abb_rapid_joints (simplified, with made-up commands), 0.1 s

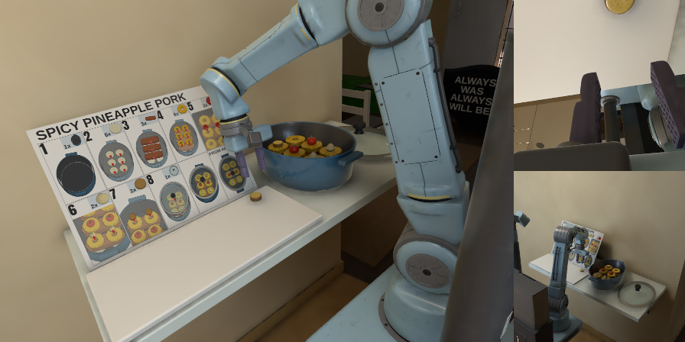R joints -16 10 5 107 -22 87 -6, 414 139 108, -18 0 -98, 1 -100 0, 37. Torso joints 354. Camera -124 479 432, 73 -50 -46, -61 -79 -11
MoveAbsJ [-15.8,9.7,4.6,107.2,-22.5,86.5,-6.3], v10, fine, tool0;
g_MoveTo 37.5;
Set_torso [354.4];

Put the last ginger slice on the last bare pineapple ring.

MoveAbsJ [-15.2,12.2,4.1,109.1,-20.6,80.9,-5.5], v150, fine, tool0;
